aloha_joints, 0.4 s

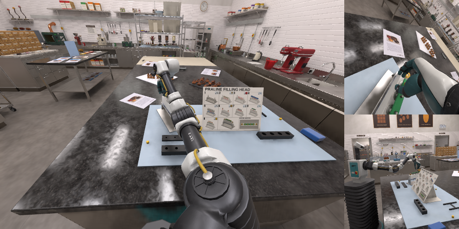R joints 62 52 60 29 -90 -2, 495 -681 216, -3 -1 -100, 88 -47 -2, 28, tips 15 25 124, 24 68 125, 7 69 126, -10 41 64, -22 40 58. Torso joints 346. Base. Head -58 34. Camera 57 -82 563, 41 -70 -58, -85 -53 3
[1.082, 0.906, 1.039, 0.504, -1.570, -0.042, 0.30, 0.015, 0.025, 0.124, 0.024, 0.068, 0.125, 0.007, 0.069, 0.126, -0.010, 0.041, 0.064, -0.022, 0.040, 0.058, 0.346, 0.000, 0.000, 0.000, -1.016, 0.599]

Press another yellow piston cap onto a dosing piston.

[0.985, 0.943, 1.154, 0.743, -1.612, -0.238, 0.30, 0.015, 0.025, 0.124, 0.024, 0.069, 0.125, 0.007, 0.069, 0.126, -0.010, 0.040, 0.066, -0.021, 0.039, 0.059, 0.346, 0.000, 0.000, 0.000, -1.016, 0.599]
